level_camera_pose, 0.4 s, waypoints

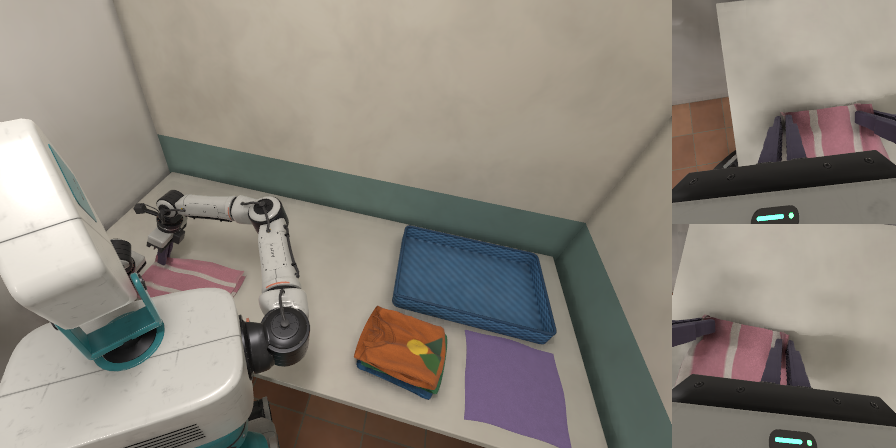R -503 867 706, -35 94 0, 22 9 97, 9. L -555 866 563, -31 93 18, 28 -10 95, 8. Base. Camera 887, 5 69 72, 100 -7 0
R374717427465594500522509597009 L361717391469593518528490595008 B500500500

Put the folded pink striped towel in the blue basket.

R376710426464593498522510597005 L363710391470594518528490595007 B499500500
